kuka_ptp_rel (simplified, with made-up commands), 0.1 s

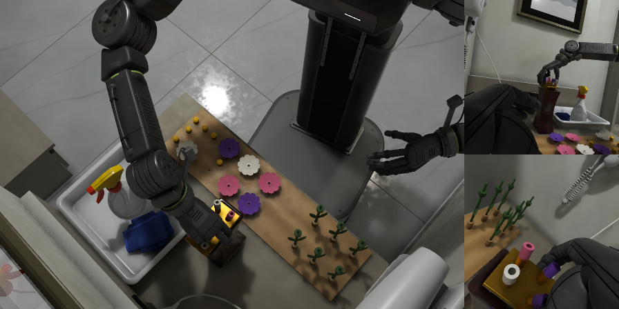R joints 59 25 -73 77 86 -57 -39, 533 -11 950, -3 1 -100, 15 99 0, 52, tips 12 8 104, 20 72 106, 5 73 105, -9 36 47, -19 36 43. L joints -55 12 22 115 121 -62 -61, 197 201 925, 15 -87 -47, -91 6 -40, 81, tips 13 11 103, 17 -89 104, 3 -90 106, -11 -90 102, -24 -88 86. Torso joints 835. Base. Camera 687 201 1912, -29 -25 -92, -52 85 -6

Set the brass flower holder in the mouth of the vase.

R: PTP_REL {A1 -0.03, A2 -0.21, A3 0.04, A4 -0.50, A5 0.10, A6 0.00, A7 -0.36}
R: GRIP(37.4)
